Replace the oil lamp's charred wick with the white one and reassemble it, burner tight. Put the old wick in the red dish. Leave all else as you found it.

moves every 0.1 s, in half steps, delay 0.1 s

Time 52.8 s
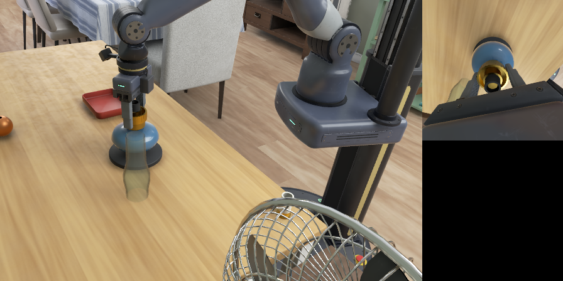C533 R463619451500600500527500596059e528517481

R502498501500532500500
R501498503500554500500
R502498504500576500500
R502500504500594500500
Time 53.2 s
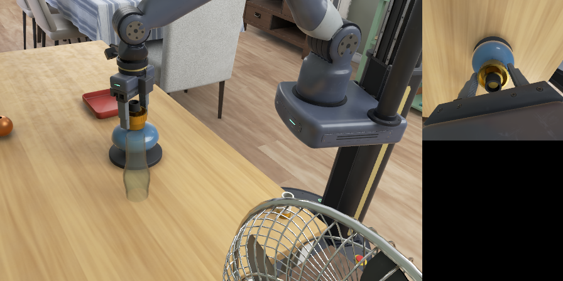C533 R463619451500600500555500584066e528517481

R502498501500602500500
R502498501501602498500
R502498501501604498500
R501500503500604500500
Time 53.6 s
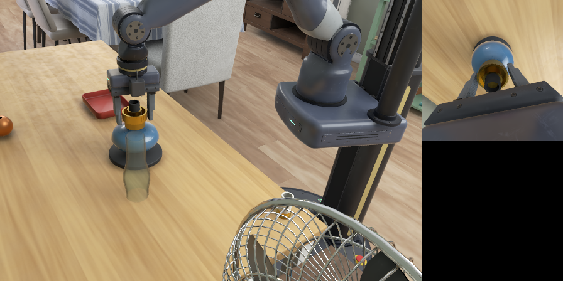C533 R463619451500600500597500523066e528517481

R502498501500604500500
R502498501500604500500
R502498501502604501500
R501498503502604501500
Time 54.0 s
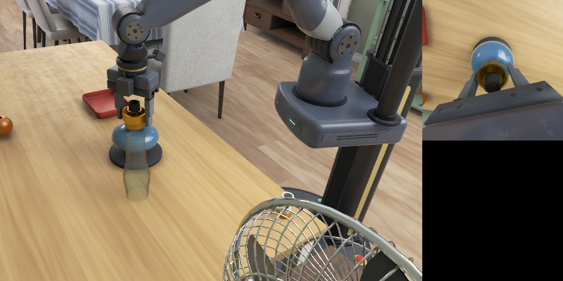C533 R463619451500600500585500447066e528517481

R502498501500602500500
R502498501500604500500
R502498501500604500500
R502498501500602500500
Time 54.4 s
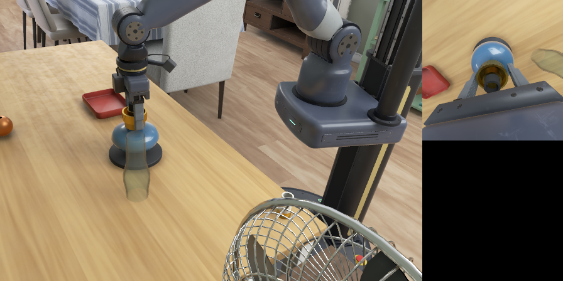C533 R463619451500600500523500403066e528517481

R501498503500604500500
R501498503500604500500
R502498501500604500500
R502498501500602500500
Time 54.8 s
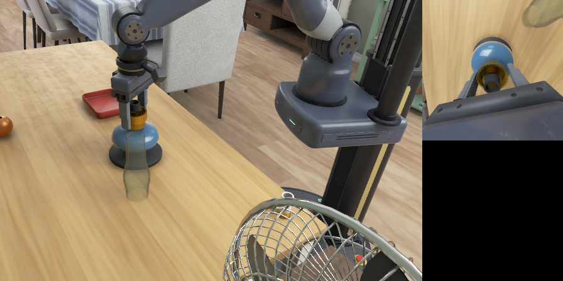C533 R463619451500600500447500415066e528517481

R502498501500602500500
R503498502502604501500
R503498502502604501500
R502498501500600500500
